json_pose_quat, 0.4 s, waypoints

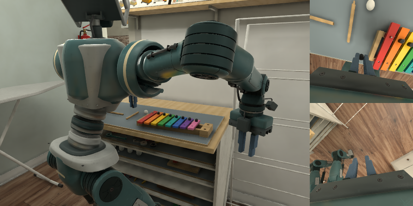R 189 -500 125, 0 0 -100, -21 -98 0, 23. L 339 165 111, 0 0 -100, 24 -97 0, 14. Base. Camera -437 -672 460, 72 63 -29, 65 -76 -2
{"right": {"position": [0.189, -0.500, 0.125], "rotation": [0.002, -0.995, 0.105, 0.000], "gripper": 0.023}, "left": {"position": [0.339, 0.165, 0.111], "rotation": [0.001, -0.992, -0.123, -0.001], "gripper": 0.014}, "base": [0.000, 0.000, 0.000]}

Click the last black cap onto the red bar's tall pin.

{"right": {"position": [0.189, -0.499, 0.125], "rotation": [0.001, -0.995, 0.105, 0.000]}, "left": {"rotation": [0.000, -0.992, -0.123, -0.002], "gripper": 0.007}, "base": [-0.002, -0.045, -0.102]}
